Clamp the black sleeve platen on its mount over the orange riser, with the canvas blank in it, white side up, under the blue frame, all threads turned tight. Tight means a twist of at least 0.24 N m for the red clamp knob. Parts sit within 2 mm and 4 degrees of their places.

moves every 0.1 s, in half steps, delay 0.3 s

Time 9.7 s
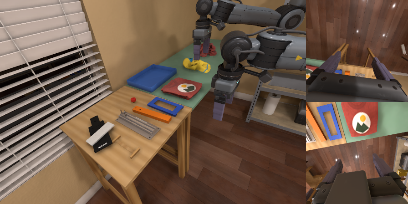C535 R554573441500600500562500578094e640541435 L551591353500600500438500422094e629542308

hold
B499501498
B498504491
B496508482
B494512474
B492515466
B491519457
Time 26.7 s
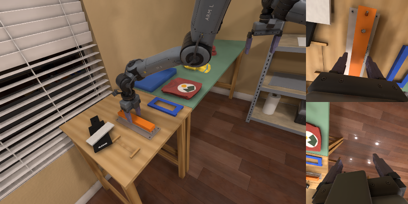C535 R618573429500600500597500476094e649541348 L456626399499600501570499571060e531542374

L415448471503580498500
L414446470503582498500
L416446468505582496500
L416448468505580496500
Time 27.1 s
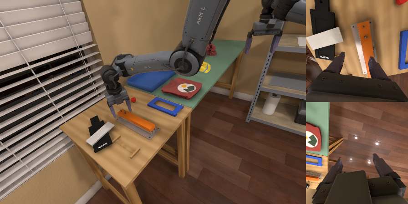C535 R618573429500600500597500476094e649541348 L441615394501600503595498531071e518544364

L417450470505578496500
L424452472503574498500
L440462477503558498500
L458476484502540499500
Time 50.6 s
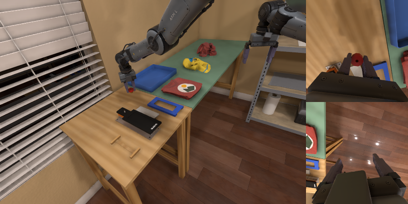C535 R618582429500600500597500476094e649551348 L449620455500600500594500534034e504531395

R500470500e499462496 L500472500e494454502
R499486498e499476496 L500484500e494468502
hold
R502500499
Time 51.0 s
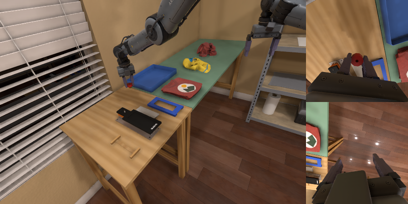C535 R618573429500600500597500476094e649542348 L449611455500600500594500534034e504521395

hold
hold
L499500498500498500500
L499502488500496500500
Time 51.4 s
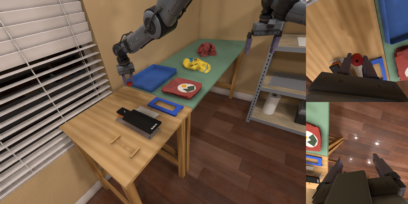C535 R618573429500600500597500476094e649541347 L449610455500600500594500534034e504520395

L497506477500492500500
L496512455500484500500
L493516438500476500500
L491522419500470500500
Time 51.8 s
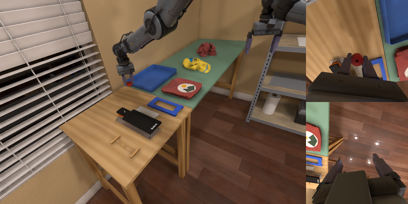C535 R618573429500600500597500476094e649541348 L448611453500600500593500537034e505522393

L490524410500468500500
L490524407499466498500
L490524410497466500500e519532456
L489524416498468501500
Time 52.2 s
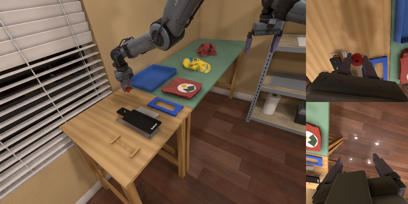C535 R618573429500600500597500476094e649541348 L447614439500600501584500554034e511532384

L492526423500472500500
L493522445500480500500
L495518464500486500500
L497510482
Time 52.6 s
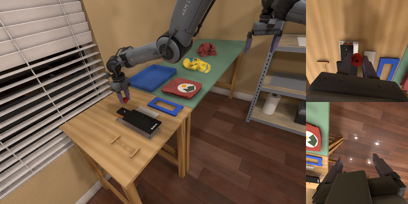C535 R618573429500600500597500476094e649541348 L444620419500600500568500573034e515538376

L499504496
hold
hold
L500500500
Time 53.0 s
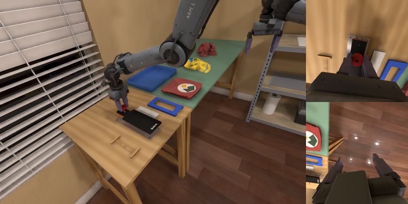C535 R618573429500600500597500476094e649541348 L443623412500600501562500579034e515539375

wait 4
L500502500
L500506500
L498508501
L498508501
L500506500498500501500
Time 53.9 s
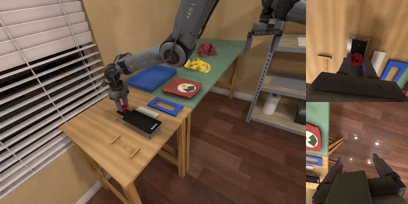C535 R618573429500600500597500476094e649541348 L444624412500600500562500579034e515539375

L500504500
hold
hold
L500502500500524500500
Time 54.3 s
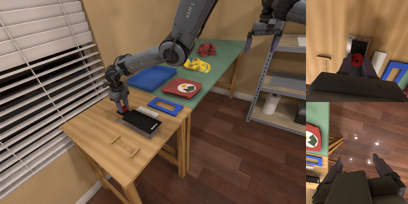C535 R618573429500600500597500476094e649541348 L443626412500600500562500579034e515538375

L500502500500554500500
L500502500500584500500
L498502501500608500500e498518454
L498502501500618500500
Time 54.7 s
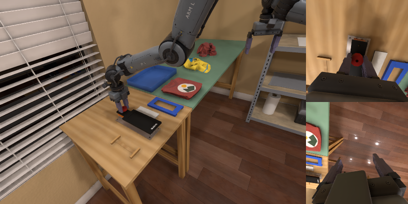C535 R618573429500600500597500476094e649541348 L443626412500600500571500570034e515539373

L500502500500618500500
L500502500498618501500
L498502501498618501500
L498502501500618500500
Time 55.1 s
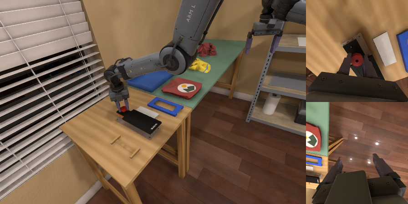C535 R618573429500600500597500476094e649541348 L443626412500600500599500487034e514543364

L498502501500620500500
L498502501498620501500
L500502503500618503500e463492475
L500502503501618502500
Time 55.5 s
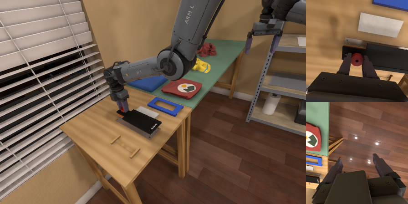C535 R618573429500600500597500476094e649541348 L443626412500600500561500421034e511543358

L500502503500618500500
L500502503500618503500
L500502503501618502500
L500502503500620500500
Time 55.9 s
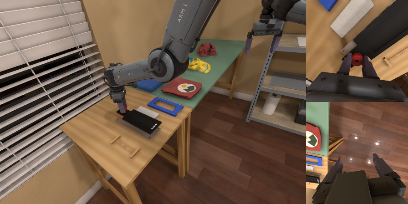C535 R618573429500600500597500476094e649541347 L443626412500600500476500403034e503541354

L500502503501620502500
L500502503501618502500
L501502502500618500500
L501502502500618500500
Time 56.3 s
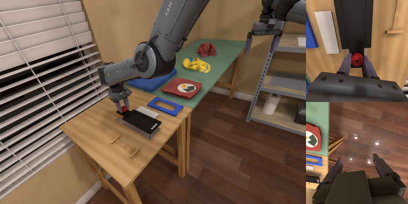C535 R618573429500600500597500476094e649541347 L443626412500600500409500458034e492536352

L501502502501618502500
L501502502500618500500
L501502502500618500500
L501502502500618500500
